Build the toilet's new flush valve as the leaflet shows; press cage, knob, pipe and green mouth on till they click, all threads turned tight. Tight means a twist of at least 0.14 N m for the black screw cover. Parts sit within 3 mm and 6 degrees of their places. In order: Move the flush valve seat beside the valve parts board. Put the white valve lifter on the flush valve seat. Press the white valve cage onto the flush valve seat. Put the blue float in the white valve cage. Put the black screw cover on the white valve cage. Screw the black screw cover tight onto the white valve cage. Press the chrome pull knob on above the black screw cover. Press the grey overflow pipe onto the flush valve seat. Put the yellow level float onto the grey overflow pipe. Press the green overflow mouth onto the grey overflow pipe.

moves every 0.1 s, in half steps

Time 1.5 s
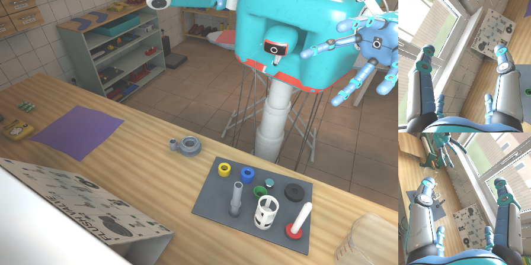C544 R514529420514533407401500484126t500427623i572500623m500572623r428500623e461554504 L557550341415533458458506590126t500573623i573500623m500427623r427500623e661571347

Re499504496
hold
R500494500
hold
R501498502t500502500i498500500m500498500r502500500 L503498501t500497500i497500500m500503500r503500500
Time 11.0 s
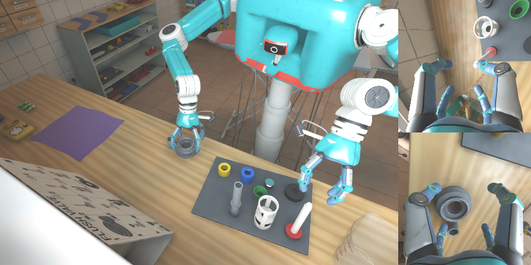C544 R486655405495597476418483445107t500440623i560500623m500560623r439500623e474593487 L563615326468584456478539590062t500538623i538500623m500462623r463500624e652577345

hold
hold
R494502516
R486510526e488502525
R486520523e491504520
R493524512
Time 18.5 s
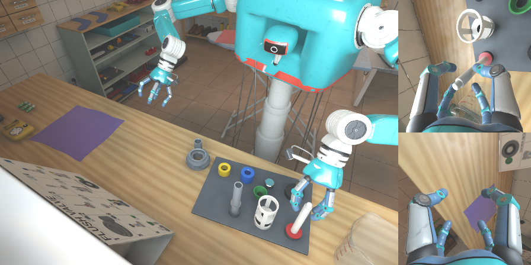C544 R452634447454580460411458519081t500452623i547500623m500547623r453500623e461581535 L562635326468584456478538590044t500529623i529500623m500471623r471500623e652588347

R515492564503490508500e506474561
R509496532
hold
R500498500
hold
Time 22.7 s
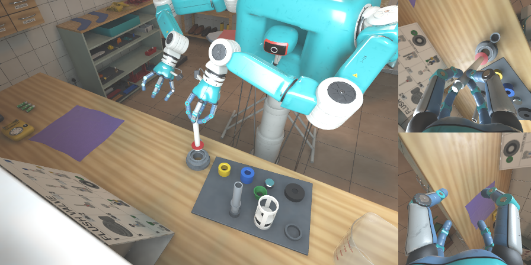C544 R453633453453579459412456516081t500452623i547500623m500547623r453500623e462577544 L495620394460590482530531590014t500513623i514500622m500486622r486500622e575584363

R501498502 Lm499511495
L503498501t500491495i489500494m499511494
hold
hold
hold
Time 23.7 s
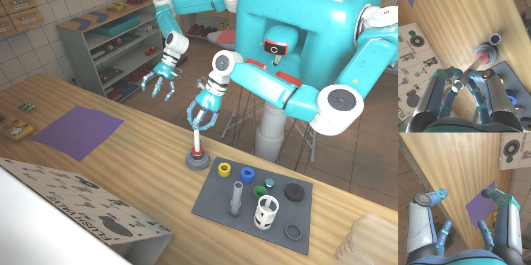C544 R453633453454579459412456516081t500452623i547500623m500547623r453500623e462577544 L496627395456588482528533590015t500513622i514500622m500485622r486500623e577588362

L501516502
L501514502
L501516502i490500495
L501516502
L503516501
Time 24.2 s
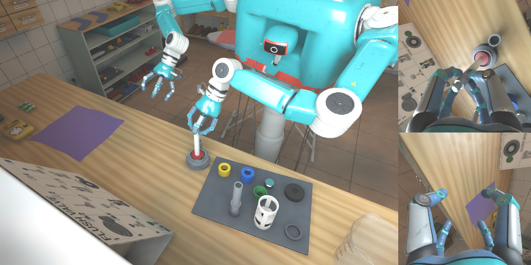C544 R453633453454579459412456516081t500452623i547500623m500547623r453500623e462577544 L495632395456588482528533590015t500513622i514500622m500485622r486500622e578590363

L503508501
hold
hold
Lt500496498i495500498m499506498r507500497
Lt500499500i499500500m500501500r501500500
L501494502t500501500i501500500m500499500r499500500
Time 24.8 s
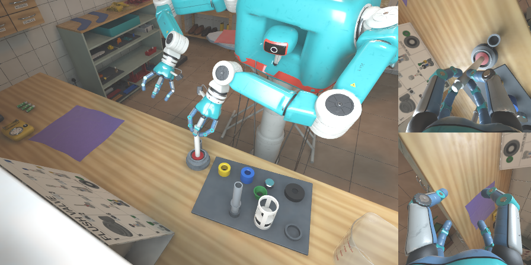C544 R453633453453579459412456516081t500452623i547500623m500547623r453500623e462577544 L496633395456588482528533590016t500514623i515500622m500485623r485500623e578591363

L501492502t500503500i502500500m500497500r497500500
Lt500504499i504500499m500496499r496500499
L502490499t500509500i509500500m500492500r492500500
L503468498t500516500i517500500m500484500r484500500
L508444495500498500500t500522501i523500501m500477501r477500501
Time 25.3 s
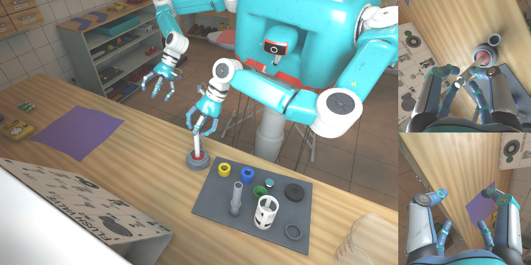C544 R453633453453579459412456516081t500452623i547500623m500547623r453500623e462577544 L496630395456588482528533590035t500524623i523500622m500476622r477500623e578589362

L526428474504492499500t500525500i526500501m500474501r474500500e517472475
L546424446509486499500m500482500e539474460
L565446424513480498500i511500500e562486452
L574476412515476497500e578500452
L578492407514474496500m500498500e584504457
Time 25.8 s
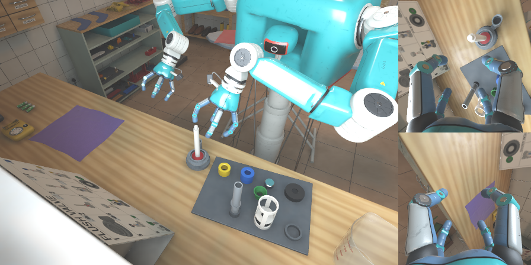C544 R453633453454579459412456516081t500452623i547500623m500547623r453500623e462577544 L508616379459590483515524596083t500549623i548500623m500452623r452500623e591584352

L578496404512472492500
L577496405511472491500
L576496408510472486500
L577496405516470477500
L574500404524470468500
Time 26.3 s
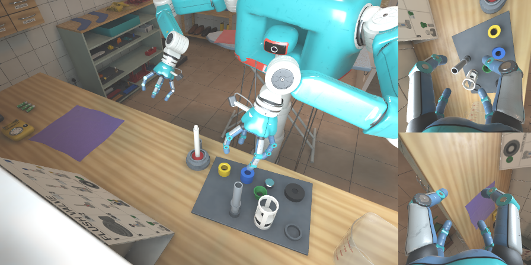C544 R453633453453579459412456516081t500452623i547500623m500547623r453500623e462577544 L530615352476596486490512599085t500549623i549500623m500451623r451500623e611581343

L564516415526472464500
L554532429523476466500e502484496
L539550451515484479500e506500498
L524558470e514514500
L513562487e514524503
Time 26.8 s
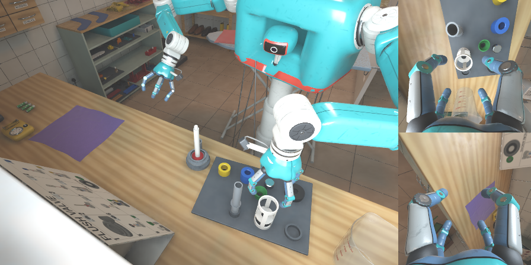C544 R453633453454579459412456516081t500452623i547500623m500547623r453500623e462577544 L543627335500600501474500597085t500549623i549500623m500451623r451500623e615580342

L505552497
L501530502
L501508502
hold
hold
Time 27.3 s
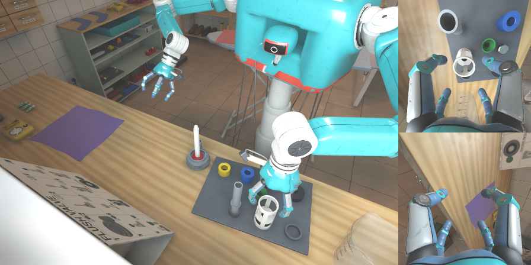C544 R453633453453579459412456516081t500452623i547500623m500547623r453500623e462577544 L543634335500600500474500597085t500549623i549500623m500451623r451500623e616583343

L500518500t500495500i496500500m500504500r505500500
L497540499i495500500m500505500
L498544501t500495500m500505500r505500500
L501536502t500495500i495500500m500505500r505500500
L501520502t500495500i495500500m500505500r505500500
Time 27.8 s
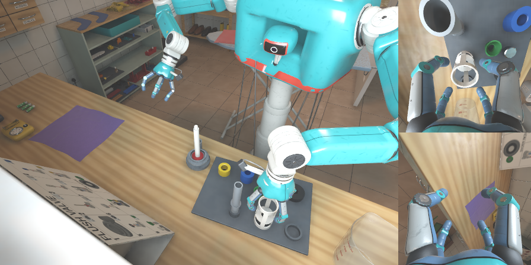C544 R453633453453579459412456516081t500452623i547500623m500547623r453500623e462577544 L543644334500600500475500597072t500542623i543500623m500457623r457500623e615587344

Lt500495500i495500500m500505500r505500500
Lt500495500i495500500m500505500r505500500
Lt500495500i495500500m500505500r505500500
Lt500495500i495500500m500505500r505500500
Lt500495500i495500500m500505500r505500500
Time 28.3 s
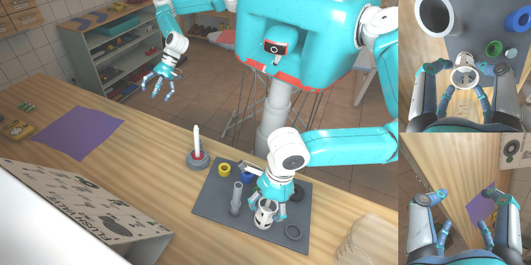C544 R453633453453579459412456516081t500452623i547500623m500547623r453500623e462577544 L543644334500600500474500597058t500535623i536500623m500464623r464500623e615587344

Lt500495500i495500500m500505500r505500500
L503498501t500495500i495500500m500505500r505500500
L503500501t500495500i495500500m500505500r505500500
L501500502t500495500i495500500m500505500r505500500
L500500500t500501500i494500500m500501500r499500500
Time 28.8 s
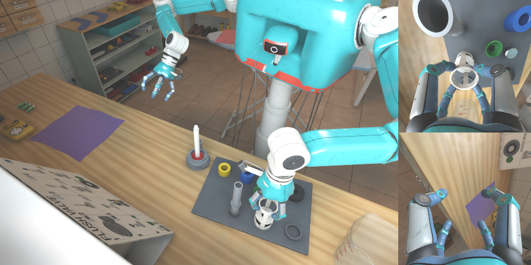C544 R453633453453579459412456516081t500452623i547500623m500547623r453500623e462577544 L543644335500600500474500597048t500530624i531500624m500468624r469500623e615588344

Lt500494498i491500497m500509497r508500498
Lt500488496i483500494m500518494r517500494
L501500502t500482493i477500490m500524490r525500490
L501500502
Lr523500491
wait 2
L501472502
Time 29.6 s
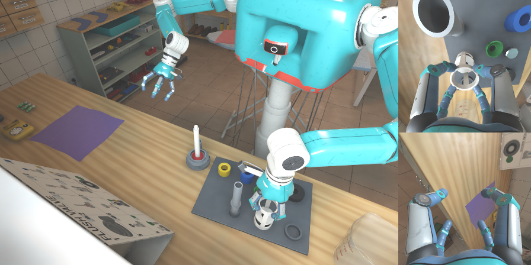C544 R453633453453579459412456516081t500452623i547500623m500547623r453500623e462577544 L543644335500600500475500597045t500529623i529500623m500470623r470500623e615588344

L503444501
L503418501
L502402503
L501396504
L497398507
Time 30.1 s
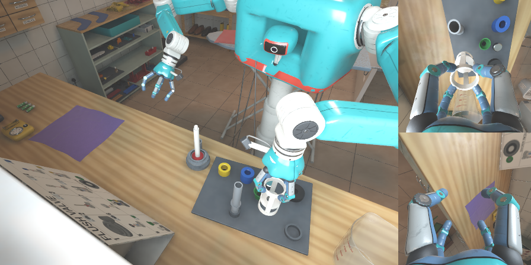C544 R453633453453579459412456516081t500452623i547500623m500547623r453500623e462577544 L543621335500600500474500597045t500528623i529500623m500470623r470500623e615578342

L487402516e481444496
L470410531e471430500
L448430553e449434507
Re500502500 L430450569e430450517
L421470577e421474525
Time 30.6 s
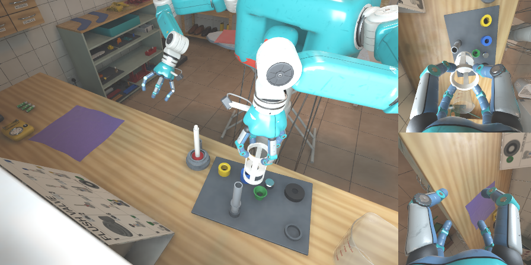C544 R453633453453579459412456516081t500452623i547500623m500547623r453500623e462577544 L530602347500600500475500597045t500528623i529500623m500470623r470500623e604562343

L418480580
L419488581
L418486582
L416486583
L416486583
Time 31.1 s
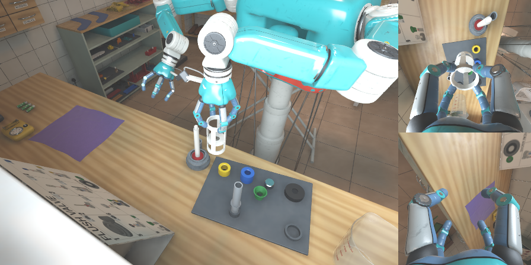C544 R453633453453579459412456516081t500452623i547500623m500547623r453500623e462577544 L507599370500600500474500597045t500528623i529500623m500470623r470500623e579558356

L418486580
L425488575i478501491m499523491r523501491
L439488561i478501491m499523491r523501491
L459490543i478501491m499523491r523501491
L481494522i478501491m499523491r523501491
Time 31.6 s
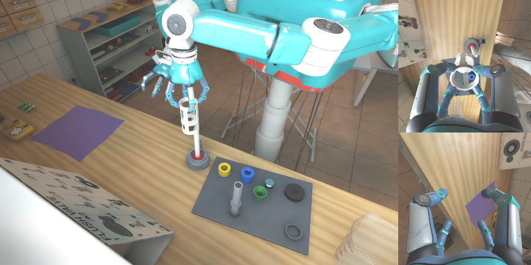C544 R453633453453579459412456516081t500452623i547500623m500547623r453500623e462577544 L490597386500600500475500597045t500528623i529500623m500470623r470500623e562554374

Li478501491m499523491r523501491
Li478501491m498523491r523501491
Li478501491m498523491r523501491
L503498505i478501491m498523491r523501491
L511500517i478501491m498523492r523501491
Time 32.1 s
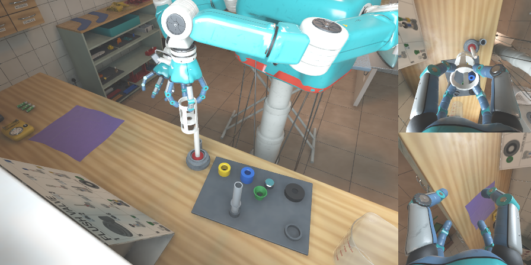C544 R453633453454579459412456516081t500452623i547500623m500547623r453500623e462577544 L490597387500600500475500597045t500528623i529500623m500470623r470500623e561554375

L518504531i478501491m498523492r523501491
L522506538i478501491m498523491r523501491
L521508536i478501491m498523491r523501491
L514514522i478501491m498523491r523501491
L507518510i478501491m498523491r523501491
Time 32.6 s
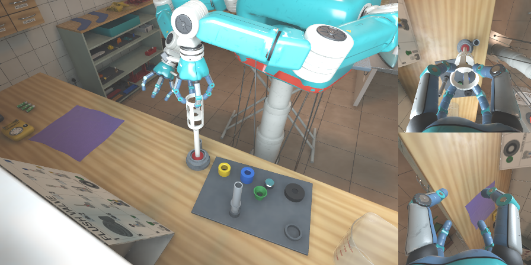C544 R453633453453579459412456516081t500452623i547500623m500547623r453500623e462577544 L495600394500600500475500597045t500528623i529500623m500470623r470500623e563557372

L502522503i478501491m498523491r523501491
L501522502i478501491m498523491r523501491
L503520501i478501491m498523491r523501491
L503520501i478501491m498523491r523501491
L500522500i478501491m498523491r523501491
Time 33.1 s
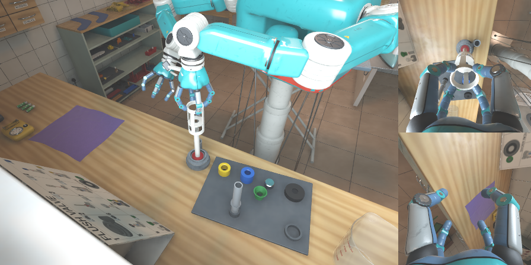C544 R453633453453579459412456516081t500452623i547500623m500547623r453500623e462577544 L495607394500600500475500597045t500528623i529500623m500470623r470500623e564561371

L501522502i478501491m498523491r523501491
L501520502i478501491m498523491r523501491
L501520502i478501491m498523491r523501491
L501522502i478501491m498523491r523501491
L503520501i478501491m498523491r523501491
